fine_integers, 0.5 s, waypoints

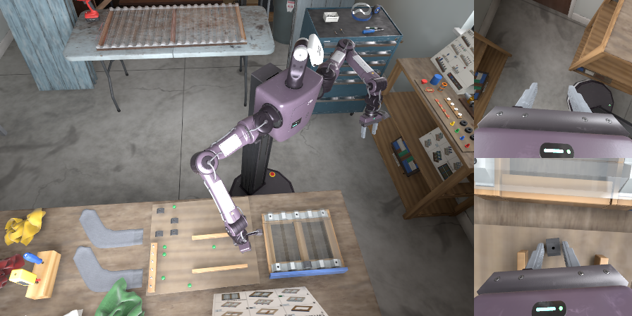R 325 -502 29, 12 23 -97, 88 -47 -1, 37. L 356 386 204, 35 -12 -93, -34 -94 -1, 62. Base. Camera 612 -854 1404, -42 39 -82, 67 75 2
32519,-50158,2933,-25532,-15382,-3350,3662,35573,38612,20414,29881,-5196,5802,6203,0,0,0

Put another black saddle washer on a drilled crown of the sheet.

32503,-50100,2947,-25536,-15390,-3360,0,35556,38623,20416,29874,-5194,5813,6203,-3,-3,1
